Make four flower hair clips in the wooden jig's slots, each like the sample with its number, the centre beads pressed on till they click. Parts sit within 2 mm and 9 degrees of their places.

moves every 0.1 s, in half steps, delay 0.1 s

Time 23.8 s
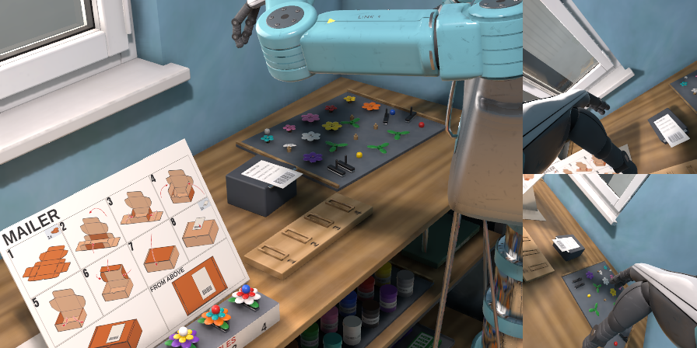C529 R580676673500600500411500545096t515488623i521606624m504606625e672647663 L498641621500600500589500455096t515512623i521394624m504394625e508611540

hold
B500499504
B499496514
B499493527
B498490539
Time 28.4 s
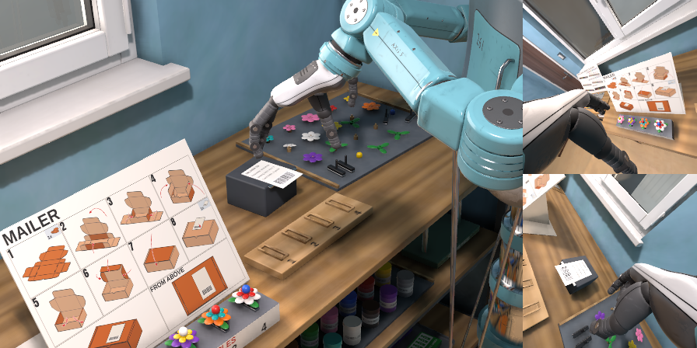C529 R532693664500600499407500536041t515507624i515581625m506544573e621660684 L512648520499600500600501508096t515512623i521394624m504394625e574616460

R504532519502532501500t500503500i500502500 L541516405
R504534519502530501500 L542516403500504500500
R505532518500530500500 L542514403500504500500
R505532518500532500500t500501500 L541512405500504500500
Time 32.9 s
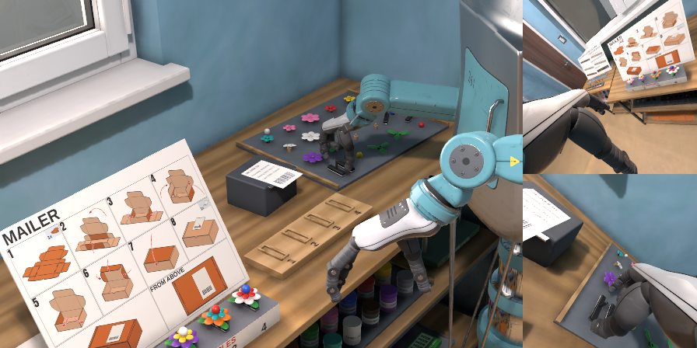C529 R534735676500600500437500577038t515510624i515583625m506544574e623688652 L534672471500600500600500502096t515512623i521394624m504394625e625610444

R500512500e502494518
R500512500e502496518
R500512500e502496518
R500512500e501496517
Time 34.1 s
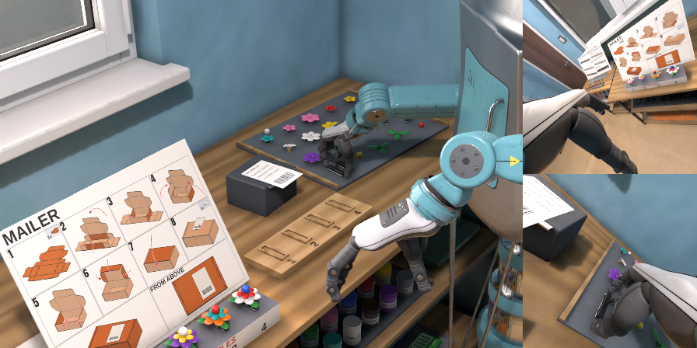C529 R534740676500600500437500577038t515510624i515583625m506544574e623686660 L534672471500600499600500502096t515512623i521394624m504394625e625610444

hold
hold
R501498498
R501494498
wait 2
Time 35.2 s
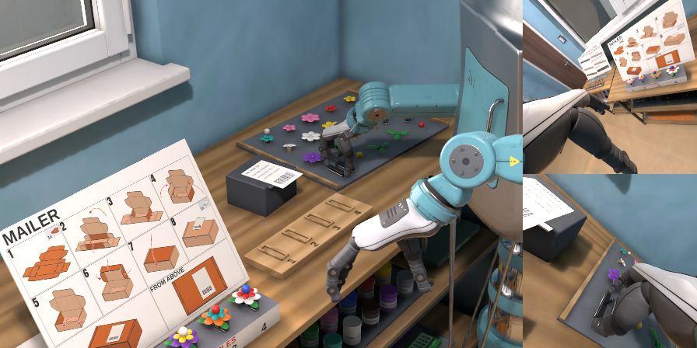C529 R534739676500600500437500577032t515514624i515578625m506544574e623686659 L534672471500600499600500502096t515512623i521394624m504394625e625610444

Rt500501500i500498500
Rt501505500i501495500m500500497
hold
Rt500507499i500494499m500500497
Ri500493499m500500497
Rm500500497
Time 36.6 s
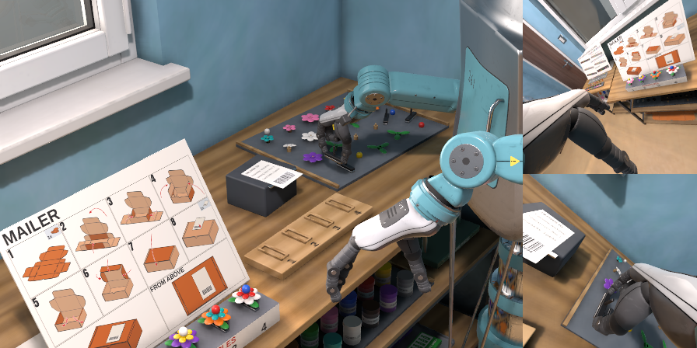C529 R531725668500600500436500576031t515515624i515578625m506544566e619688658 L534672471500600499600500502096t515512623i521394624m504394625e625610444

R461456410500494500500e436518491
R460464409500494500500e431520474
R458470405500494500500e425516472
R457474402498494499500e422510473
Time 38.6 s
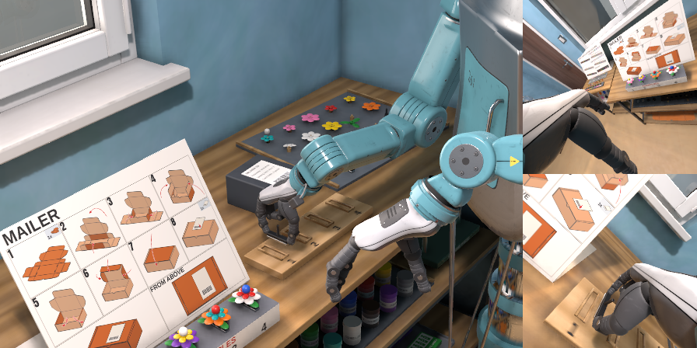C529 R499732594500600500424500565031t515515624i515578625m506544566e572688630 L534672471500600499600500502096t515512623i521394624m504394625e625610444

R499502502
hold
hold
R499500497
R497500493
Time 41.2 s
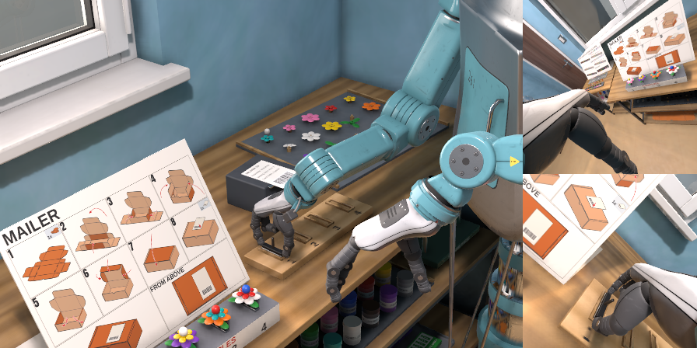C529 R497736591500600500424500566034t515513624i515580625m506544566e567686627 L534672471500600499600500502096t515512623i521394624m504394625e625610444

Rt500494500i500506500m500500503
Rm500500506
Rm500500506
Rm500500505
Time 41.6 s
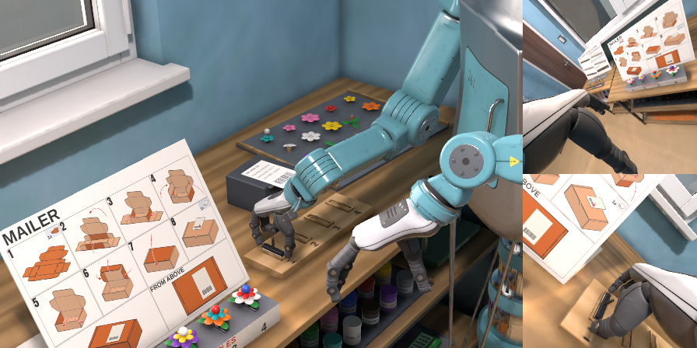C529 R497736591500600500424500566042t515508624i515585625m506544570e567686627 L534672471500600499600500502096t515512623i521394624m504394625e625610444

hold
Rm500500502
R500498500
hold
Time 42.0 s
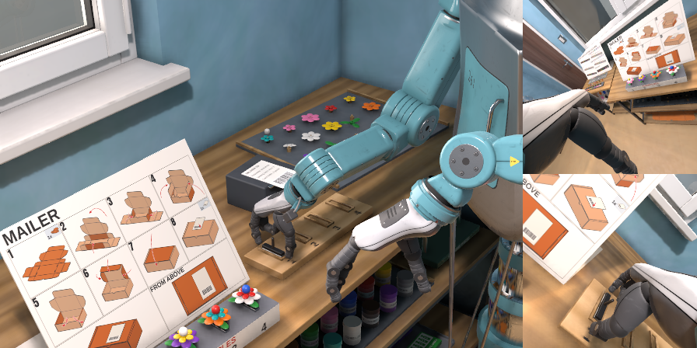C529 R497736591500600500424500566043t515507624i515586625m506544574e567686627 L534672471500600499600500502096t515512623i521394624m504394625e625610444

R500490500t500501500
R500474500
R501448503
R502422504
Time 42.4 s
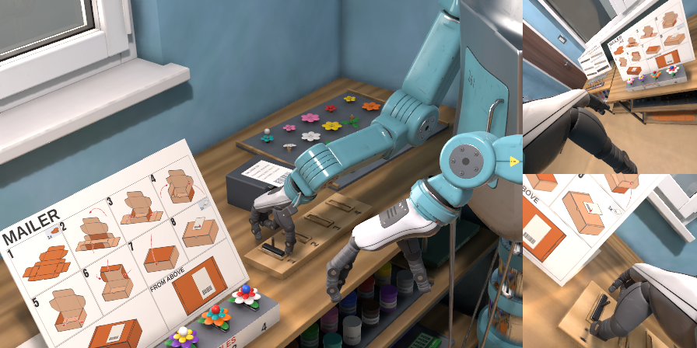C529 R497730591500600500424500566043t515507624i515586625m506544574e567686628 L534672471500600500600500502096t515512623i521394624m504394625e625610444

R506404513500502500500
R513400528500506500500
R525418550501506498500e495502533
R537454575501506498500e513512557
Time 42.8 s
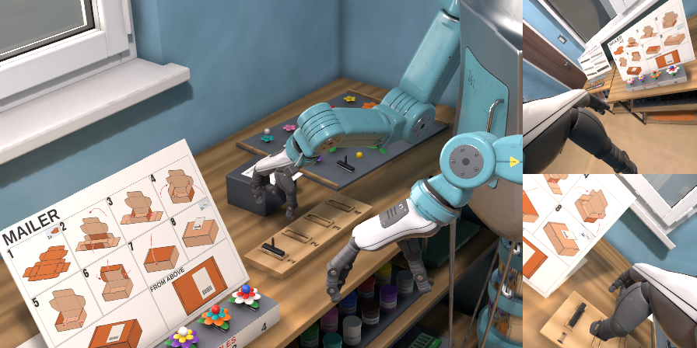C529 R500709599499600500427500568042t515507624i515586625m506544574e565685632 L534672470500600500600500502096t515512623i521394624m504394625e625610444

R546488593501506498500e535518574
R549510600501508498500e551518582
R550518602501508498500
R548522601501506498500
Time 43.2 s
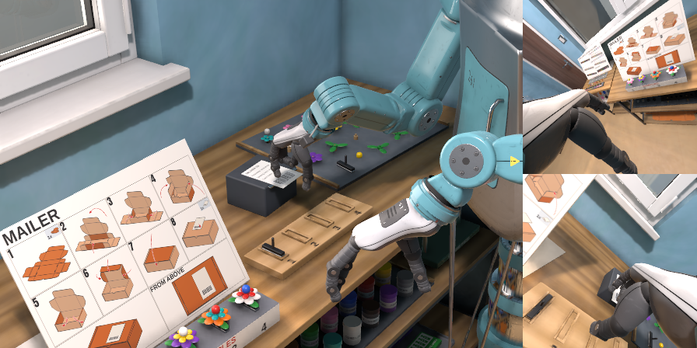C529 R511711620500600499430500571042t515507624i515586625m506544574e575689648 L534672471500600500600500502096t515512623i521394624m504394625e625610444

R548522601500506500500
R549522600500506500500
R549522600503506499500e570486582
R547522599503506499500e571476581
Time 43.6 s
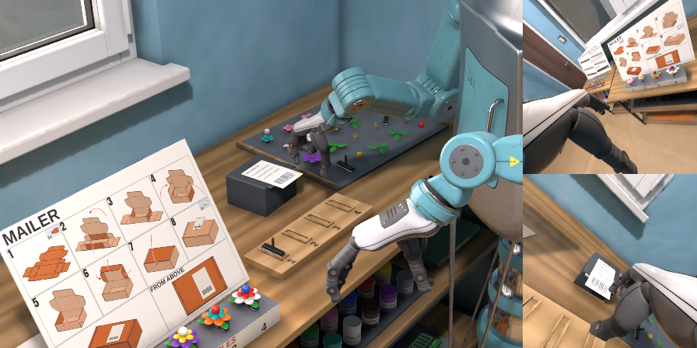C529 R520715638500600500432500574042t515507624i515586625m506544574e590688665 L534672471500600500600500502096t515512623i521394624m504394625e625610444

R547522599500508500500e576468577
R549524600500508500500
R547528599500506500500
R547530599501506498500
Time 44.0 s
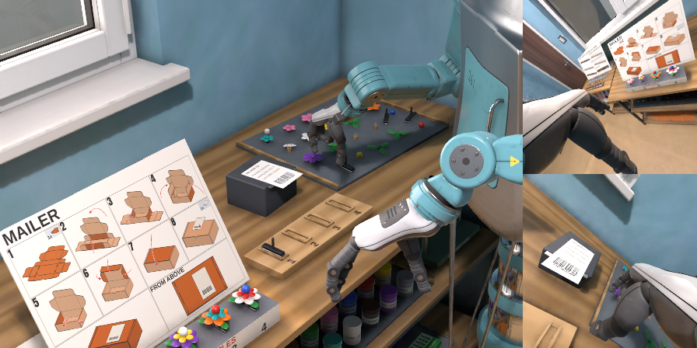C529 R531721661500600499436500577042t515507624i515586625m506544574e607680681 L534672471500600500600500502096t515512623i521394624m504394625e625610444

R547532596501506498500
R543534591e562446544
R535534574502502501500e548454532
R523534549502502501500
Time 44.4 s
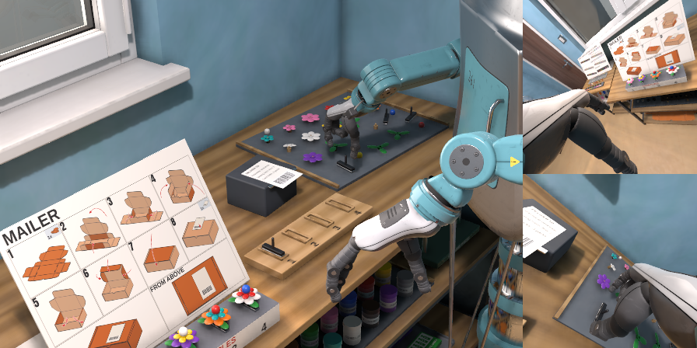C529 R538727677500600500438500579042t515507624i515586625m506544574e620669690 L534672471500600500600500502096t515512623i521394624m504394625e625610444

R511528524
R504514508
hold
hold
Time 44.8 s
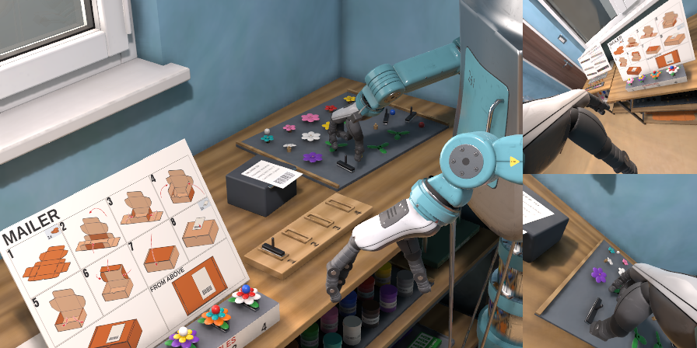C529 R540731680500600500439500579042t515507624i515586625m506544574e622668690 L534672471500600500600500502096t515512623i521394624m504394625e625610444

R501510498
R501522498500498500500
R501528498500496500500
R500528500
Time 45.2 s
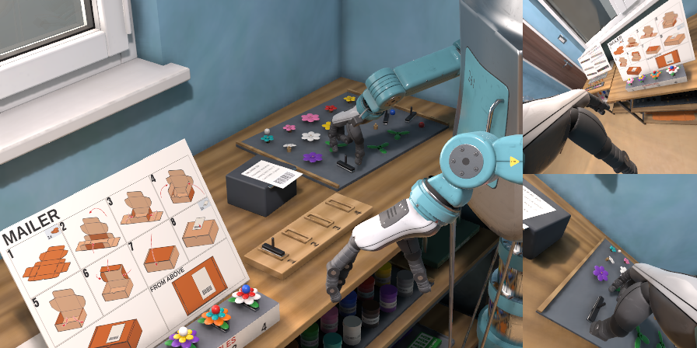C529 R540735680500600500437500578042t515507624i515586625m506544574e622669689 L534672471500600499600500502096t515512623i521394624m504394625e625610444

R498526499
R500522500
R501514498
hold
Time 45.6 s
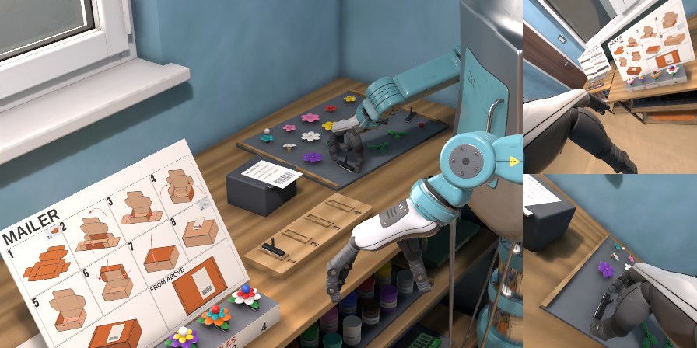C529 R540739680500600500437500578042t515507624i515586625m506544574e622671687 L534672471500600500600500502096t515512623i521394624m504394625e625610444

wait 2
Rt500505500i500495500
hold
Rt500505500i500495500
Rt500504500i500495500
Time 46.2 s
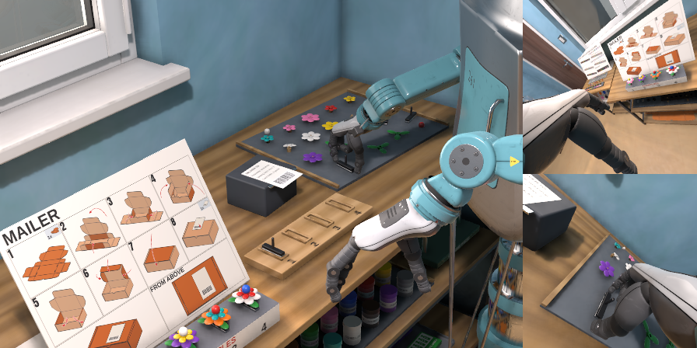C529 R540739680500600500437500578036t515511624i515581625m506544574e622671687 L534672471500600500600500502096t515512623i521394624m504394625e625610444

Rt500504500i500495500
Ri500495500
Rt501501500i501498500
Rt501505500i501494499m500500498
Ri501495499m500500497
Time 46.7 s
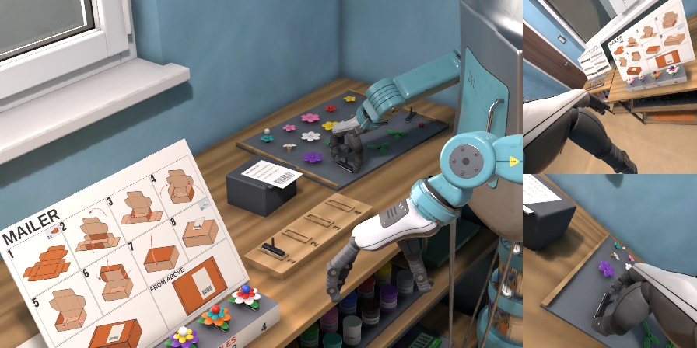C529 R540739680500600500437500578032t515513624i515578626m506544574e622671687 L534672471500600499600500502096t515512623i521394624m504394625e625610444

Rt500507499i500494499m500500497
Rm500500497
Rm500500497
Rt500506500m500500497
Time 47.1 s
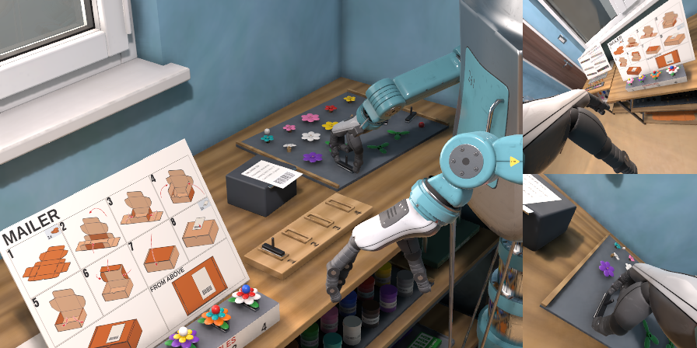C529 R540739680500600500437500578031t515514624i515577625m506544569e622671687 L534672471500600499600500502096t515512623i521394624m504394625e625610444

R500496500
R498482499m500500497
R499468490e498490511
R500464460500498500500e494502501
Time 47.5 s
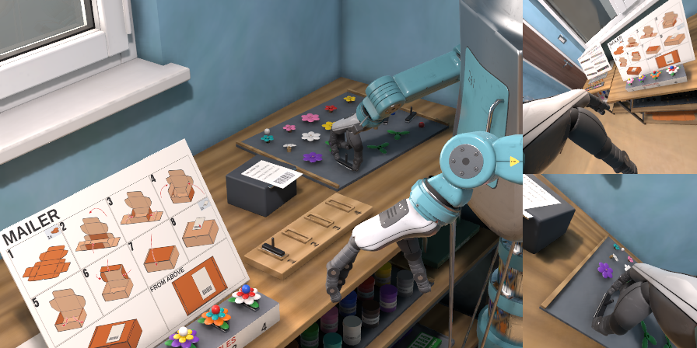C529 R540734678500600500437500578031t515514624i515577625m506544566e622670688 L534672471500600499600500502096t515512623i521394624m504394625e625610444

R501468426500496500500
R497474402500494500500
R496480394500492500500
R491482394498490499500e468546450
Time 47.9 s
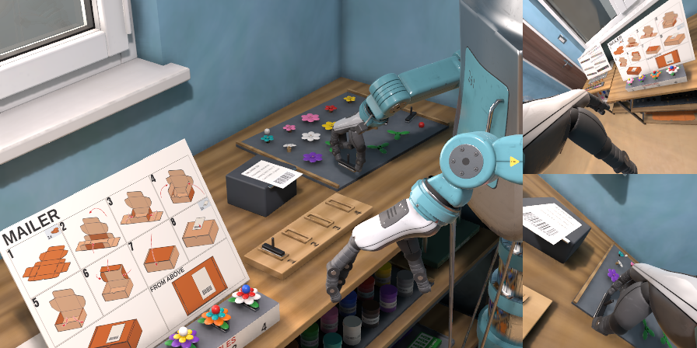C529 R540730661499600500434499575031t515514624i515577625m506544566e619677681 L534672471500600499600500502096t515512623i521394624m504394625e625610444

R484482394498490499500e459546446
R475484397500490500500e451548436
R465488398500492500500e444546429
R455494401500492500500
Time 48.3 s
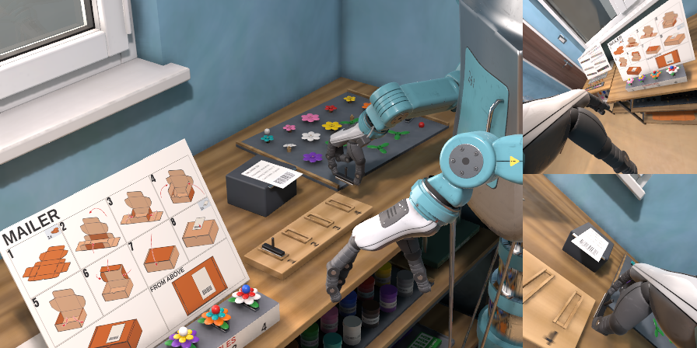C529 R535726639499600500429499571031t515514624i515577625m506544566e609687668 L534672471500600499600500502096t515512623i521394624m504394625e625610444

R445500406498490499500
R439508411498490499500
R433512417500492500500
R433516424500492500500
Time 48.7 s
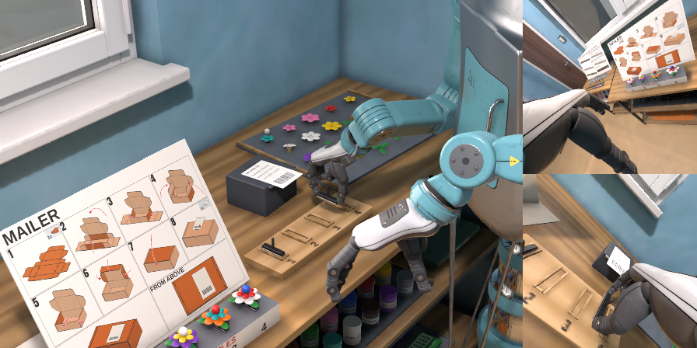C529 R520728618500600501425500566031t515514624i515577625m506544566e595692652 L534672471500600499600500502096t515512623i521394624m504394625e625610444

R437520432
R454522453497496501500e457498464
R471520471
R487512487
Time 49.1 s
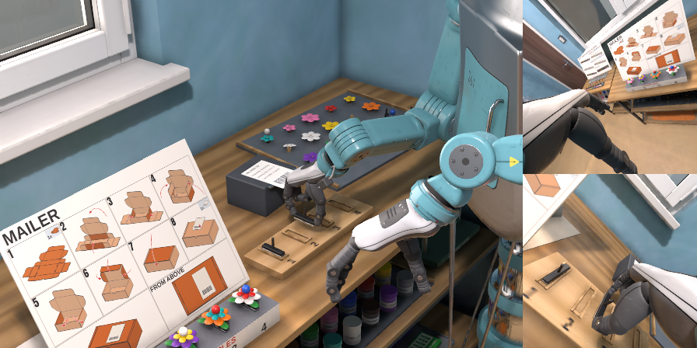C529 R512732609500600500423500564031t515514624i515577625m506544566e585692643 L534672471500600499600500502096t515512623i521394624m504394625e625610444

hold
R500500500
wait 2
R498500499
R496500495
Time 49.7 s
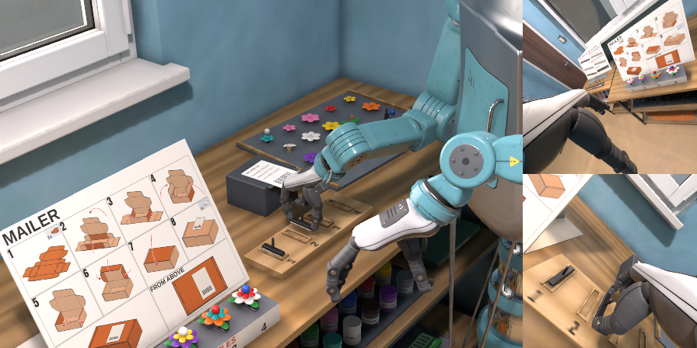C529 R511732609500600500423500564031t515514624i515577625m506544566e585692642 L534672471500600499600500502096t515512623i521394624m504394625e625610444

R493500493
R492502490
R492502490
R494502491
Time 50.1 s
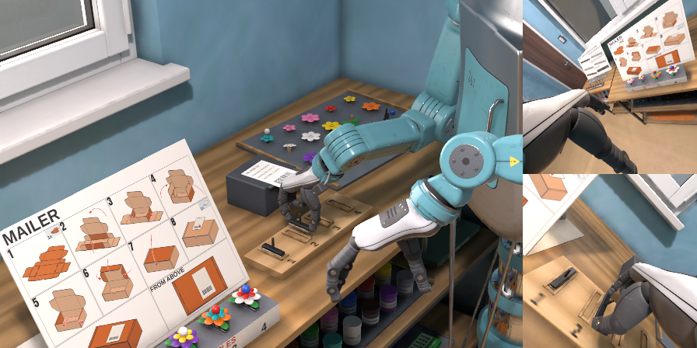C529 R510733607500600500423500564031t515514624i515577625m506544566e583692641 L534672471500600499600500502096t515512623i521394624m504394625e625610444

R493504493
R494506494
R494506494
R497508498
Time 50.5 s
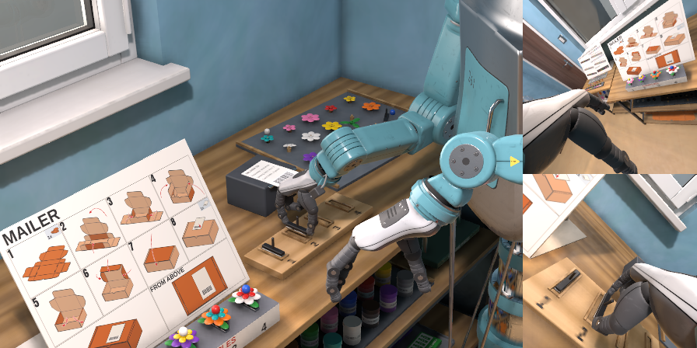C529 R509734605500600500423500564031t515514624i515577625m506544566e582692639 L534672471500600499600500502096t515512623i521394624m504394625e625610444

R498508499t499507499i501494500
R500510500
R500510500
hold
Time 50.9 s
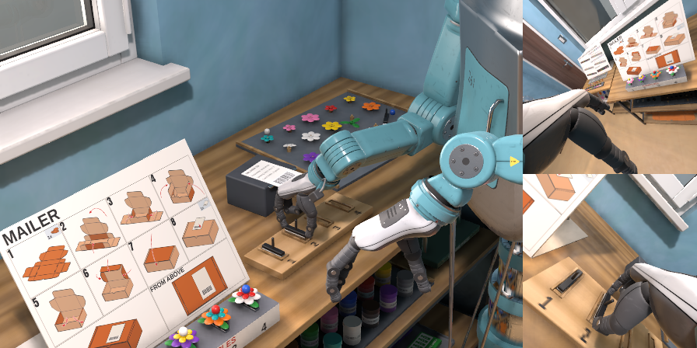C529 R508735605500600500423500564031t514514624i515577625m506544566e582692639 L534672471500600499600500502096t515512623i521394624m504394625e625610444

R500498500
hold
R500498500
hold
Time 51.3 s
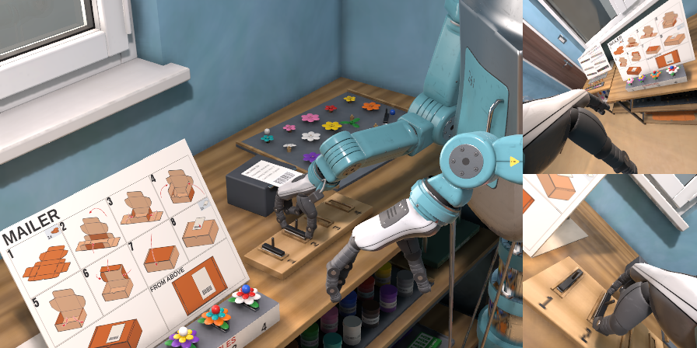C529 R508735605500600500423500564031t514515624i515577626m506544566e582692639 L534672471500600500600500502096t515512623i521394624m504394625e625610444

hold
hold
hold
R503498499
R504498498
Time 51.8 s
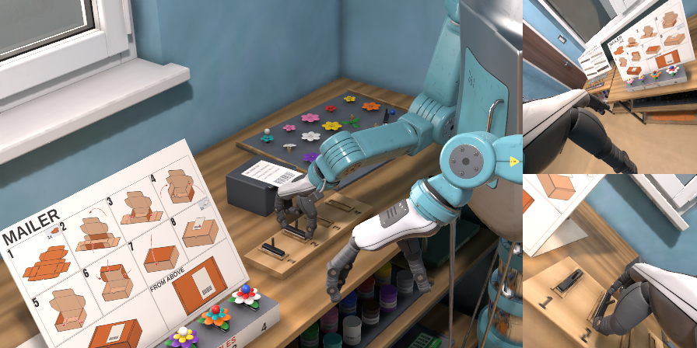C529 R509735605500600500423500564031t514515624i515577626m506544566e583692639 L534672471500600499600500502096t515512623i521394624m504394625e625610444

R502500497t501506500
R502504497
R501506498
R500506500
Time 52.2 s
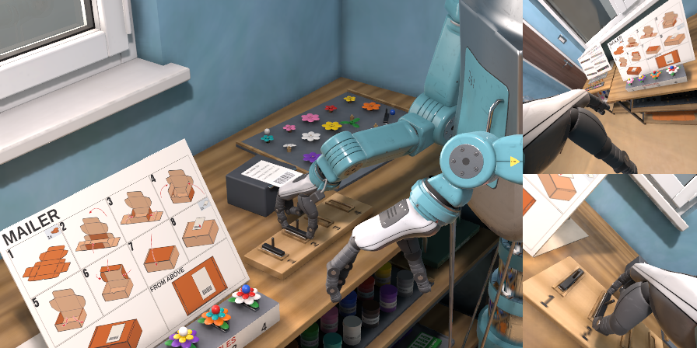C529 R509736605500600500423500564031t515515624i515578626m506544566e583692639 L534672471500600499600500502096t515512623i521394624m504394625e625610444

hold
hold
hold
Rt500503500i500497500
Rt500501500i500500501
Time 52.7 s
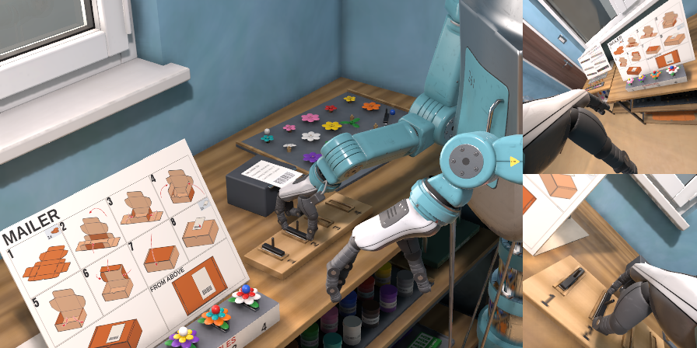C529 R509736605500600500423500564031t515514625i515578626m506544566e583692639 L534672471500600499600500502096t515512623i521394624m504394625e625610444

Rt500499500i500501500
R500500500t500498500i500501500
Rt500497500i500502499
Rt500497500i500503500
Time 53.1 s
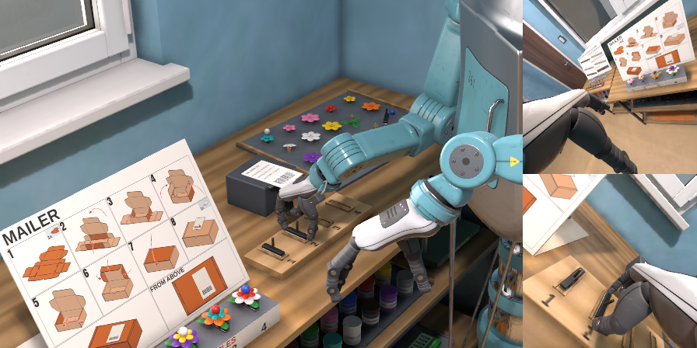C529 R509736605500600500423500564034t515512625i515580626m506544566e583692639 L534672471500600499600500502096t515512623i521394624m504394625e625610444

Rt500494500i500508500m500500503
Rt500496500i500506500m500500506
Rm500500506
Rm500500505
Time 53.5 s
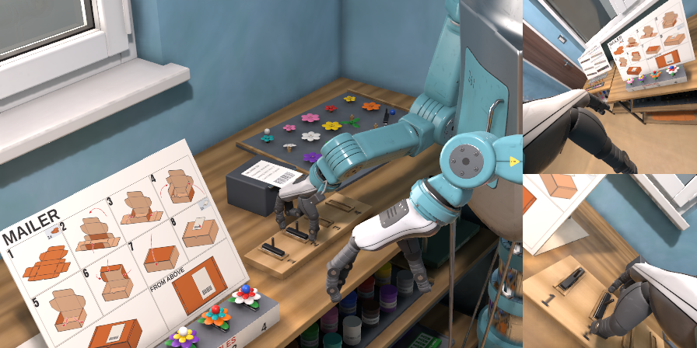C529 R509736605500600500423500564042t515508625i515586626m506544571e583692639 L534672471500600500600500502096t515512623i521394624m504394625e625610444

hold
R500498500m500500502
hold
R500498500
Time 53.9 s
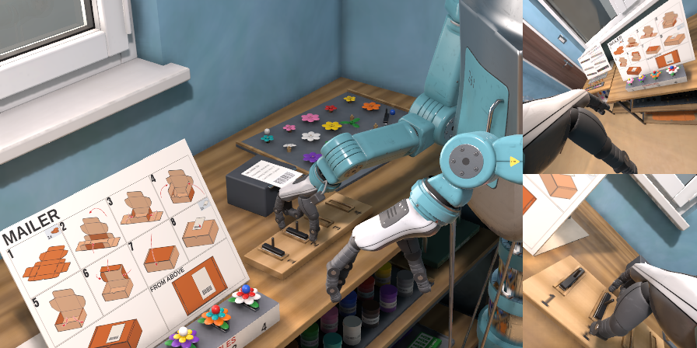C529 R509736605500600500423500564043t515507625i515587626m506543574e583692639 L534672471500600499600500502096t515512623i521394624m504394625e625610444

R500488500
R502472501
R512456515502502501500
R530446539502506501500
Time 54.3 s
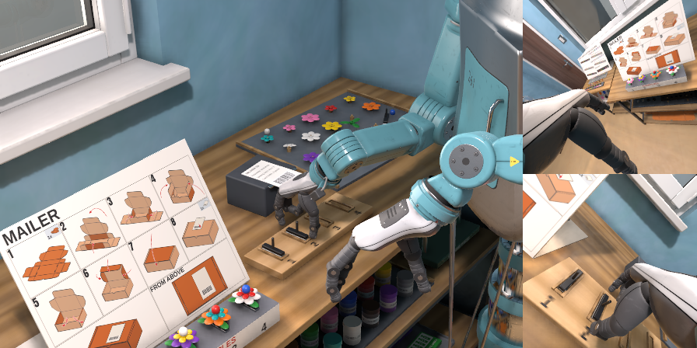C529 R509732605500600500423500564043t515507625i515587626m506544574e583692639 L534672471500600500600500502096t515512623i521394624m504394625e625610444

R547454563500510500500
R560474580501516498500
R566490589501522498500e558500557
R567496590500526500500e566496553
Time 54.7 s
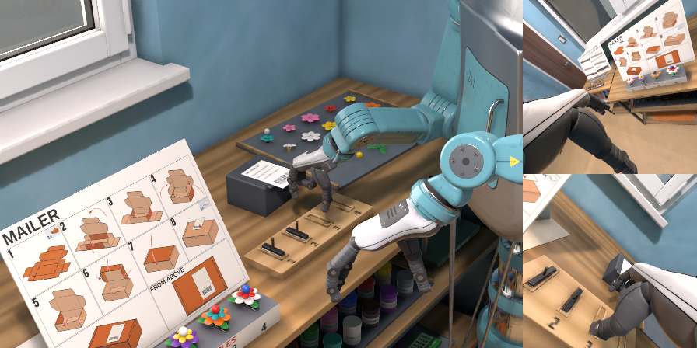C529 R519724619499600500429500570043t515507625i515587626m506544574e593693650 L534672471500600500600500502096t515512623i521394624m504394625e625610444

R566498592500526500500e582494532
R565500594501528498500e583490526
R562502594501528498500
R559504596501526498500
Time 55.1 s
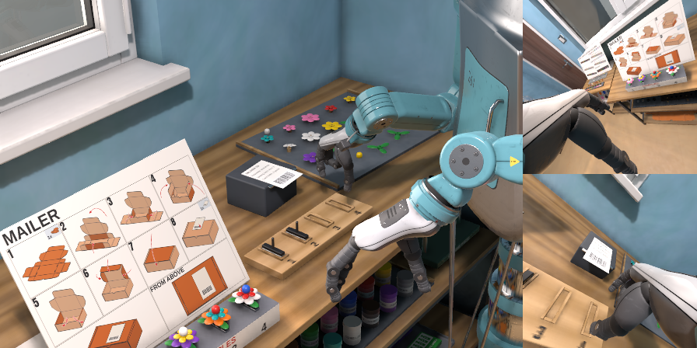C529 R533723638500600499444500583043t515507625i515587626m506544574e610690657 L534672470500600500600500502096t515512623i521394624m504394625e625610444

R557504598503526499500
R557504598503526499500
R555504599500526500500e560464540
R551504601500526500500e555462536
